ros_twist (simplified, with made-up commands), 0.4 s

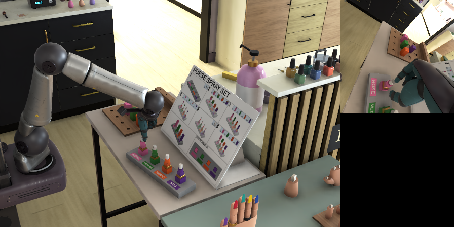R 451 -84 120, 0 1 -100, 24 97 1, 11, tips 15 29 124, 15 66 126, 7 43 74, -10 40 66, -21 39 59. Base. Camera -83 -1344 1033, 39 76 -51, 89 -45 1

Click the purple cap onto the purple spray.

twist: {linear: {x: -0.001, y: 0.001, z: 0.004}, angular: {x: 0.00, y: 0.00, z: 0.00}}
gripper: {position: 0.010}
thumb: {thumb_x: 0.000, thumb_y: 0.000, thumb_z: 0.000}
index: {index_x: 0.000, index_y: 0.000, index_z: 0.000}
middle: {middle_x: 0.000, middle_y: 0.000, middle_z: 0.000}
ring: {ring_x: 0.000, ring_y: 0.000, ring_z: 0.000}
little: {little_x: 0.000, little_y: 0.000, little_z: 0.000}
cmd_vel: {linear: {x: 0.000, y: 0.000}, angular: {z: 0.000}}
